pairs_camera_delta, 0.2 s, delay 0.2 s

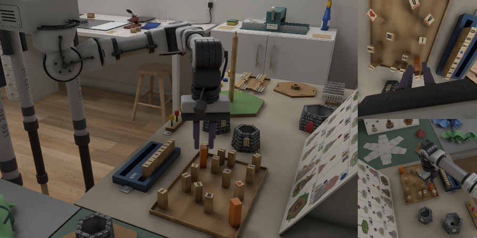R 62 60 845, 0 90 44, -100 2 -3, 24. Camera 495, 0 -90 -43

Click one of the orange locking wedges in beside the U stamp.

position x=+0 y=+13 z=+6 rotation rx=+0.0 ry=-0.3 rz=+0.1 grip=-24
